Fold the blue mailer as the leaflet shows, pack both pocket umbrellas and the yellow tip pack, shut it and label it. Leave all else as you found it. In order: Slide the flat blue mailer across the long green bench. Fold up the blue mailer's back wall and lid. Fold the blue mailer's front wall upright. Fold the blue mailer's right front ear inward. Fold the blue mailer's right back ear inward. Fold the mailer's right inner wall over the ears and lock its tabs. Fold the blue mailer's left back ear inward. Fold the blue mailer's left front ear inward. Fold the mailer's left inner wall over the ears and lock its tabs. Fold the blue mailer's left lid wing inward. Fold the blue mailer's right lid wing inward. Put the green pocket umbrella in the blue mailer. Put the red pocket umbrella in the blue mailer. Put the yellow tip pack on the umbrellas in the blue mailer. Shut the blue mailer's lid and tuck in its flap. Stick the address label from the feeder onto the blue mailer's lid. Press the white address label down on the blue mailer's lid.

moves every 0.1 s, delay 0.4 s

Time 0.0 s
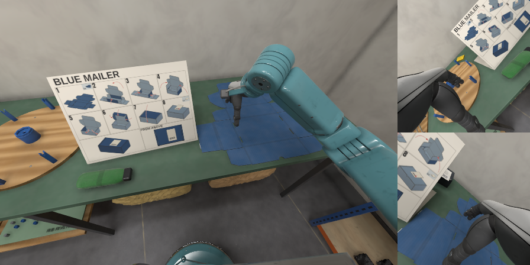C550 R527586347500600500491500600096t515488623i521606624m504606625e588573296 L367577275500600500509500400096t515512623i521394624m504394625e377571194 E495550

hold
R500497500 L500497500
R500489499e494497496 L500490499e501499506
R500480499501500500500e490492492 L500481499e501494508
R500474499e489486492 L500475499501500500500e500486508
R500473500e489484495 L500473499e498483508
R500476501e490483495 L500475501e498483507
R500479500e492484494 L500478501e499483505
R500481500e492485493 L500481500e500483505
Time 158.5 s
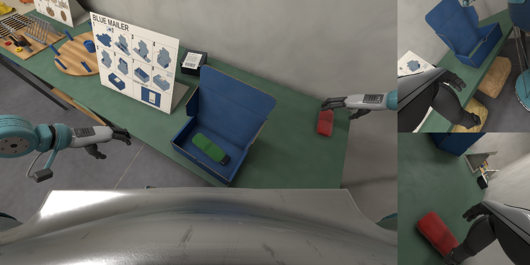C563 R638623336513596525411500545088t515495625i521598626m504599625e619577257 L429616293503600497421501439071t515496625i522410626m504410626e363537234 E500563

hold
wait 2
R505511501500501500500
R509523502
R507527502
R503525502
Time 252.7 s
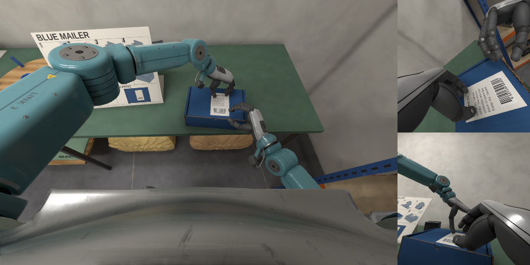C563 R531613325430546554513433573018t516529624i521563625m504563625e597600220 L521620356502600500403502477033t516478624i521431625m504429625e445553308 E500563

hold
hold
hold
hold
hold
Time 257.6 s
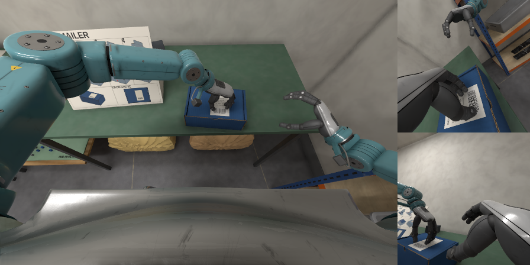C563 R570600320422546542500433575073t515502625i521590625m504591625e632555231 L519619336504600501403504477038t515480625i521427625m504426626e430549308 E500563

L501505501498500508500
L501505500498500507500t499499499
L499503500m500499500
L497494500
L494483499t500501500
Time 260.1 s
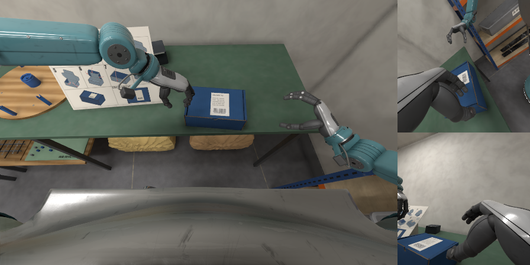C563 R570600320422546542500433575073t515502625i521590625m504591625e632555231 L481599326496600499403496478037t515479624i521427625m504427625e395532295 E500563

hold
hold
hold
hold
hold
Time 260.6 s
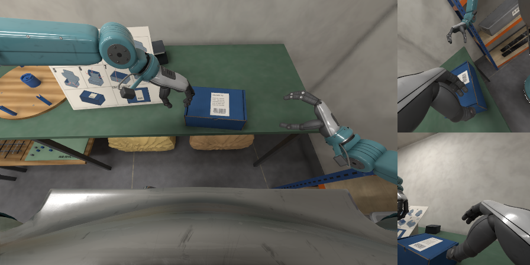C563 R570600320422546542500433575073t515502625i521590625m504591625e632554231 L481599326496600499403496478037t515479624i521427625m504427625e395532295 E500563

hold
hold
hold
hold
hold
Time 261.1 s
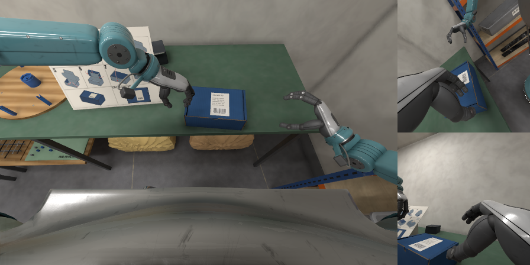C563 R570600320422546542500433575073t515502625i521590625m504591625e632554231 L481599326496600499403496478037t515479624i521427625m504427625e395532295 E500563

done
